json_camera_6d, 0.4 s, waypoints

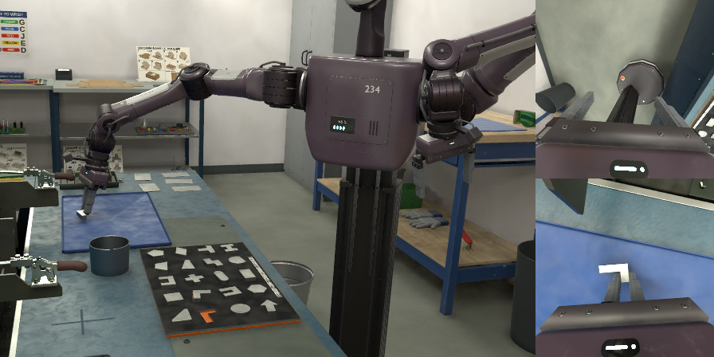R -546 89 1864, -25 96 11, -57 -24 79, 14. L 384 13 1345, 13 89 45, -93 27 -26, 110. Base. Camera 621, 4 -97 -26
{"right": {"position": [-0.546, 0.089, 1.864], "rotation": [-0.784, -0.131, -0.606, -0.569, -0.238, 0.787], "gripper": 0.014}, "left": {"position": [0.384, 0.013, 1.345], "rotation": [0.352, 0.380, -0.855, -0.927, 0.267, -0.263], "gripper": 0.110}, "base": [0.000, 0.000, 0.000]}

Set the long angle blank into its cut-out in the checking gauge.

{"right": {"position": [-0.489, 0.067, 1.824], "rotation": [-0.787, -0.132, -0.603, -0.566, -0.235, 0.790], "gripper": 0.000}, "left": {"position": [0.386, 0.013, 1.345], "rotation": [0.352, 0.380, -0.855, -0.927, 0.267, -0.263], "gripper": 0.110}, "base": [0.000, 0.000, 0.000]}
